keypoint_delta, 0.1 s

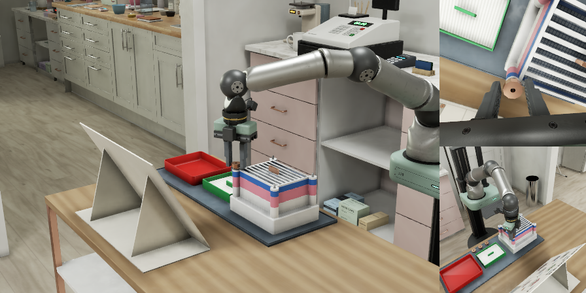R 31 618 1641, 1 100 0, 87 -1 -49, 33. Base. Camera 771, -1 33 94, 100 2 0

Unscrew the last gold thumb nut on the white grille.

R500500501517500510485500487
